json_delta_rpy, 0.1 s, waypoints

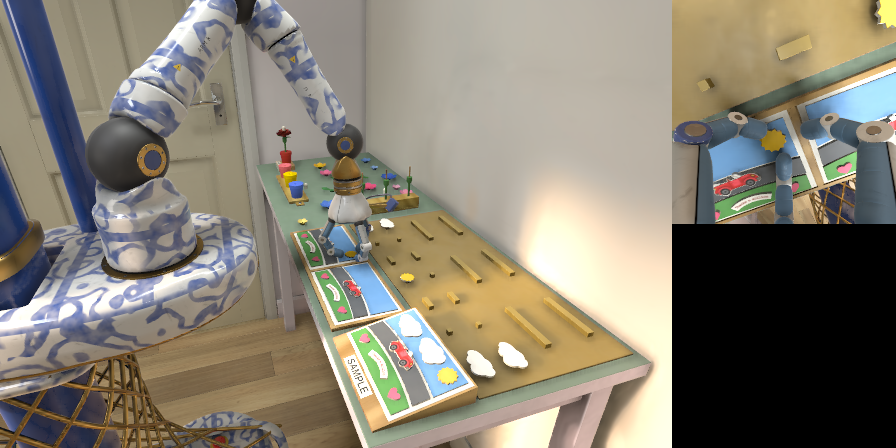R 439 78 7, 2 -11 -99, -78 -63 6, 38, tips 0 -27 132, 23 14 133, -23 13 133. Base. Camera 191 -660 470, 25 86 -44, 96 -29 -3

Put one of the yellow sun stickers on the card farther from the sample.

{"arm": {"rotation": {"roll": 0.5, "pitch": 0.0, "yaw": 0.0}, "thumb": {"thumb_x": 0.0, "thumb_y": 0.2, "thumb_z": -0.1}, "index": {"index_x": -0.5, "index_y": -0.3, "index_z": -0.3}, "middle": {"middle_x": -0.4, "middle_y": 0.1, "middle_z": -0.1}}, "base": {"forward": 0.0, "left": -0.2, "turn_left": 0.0}}
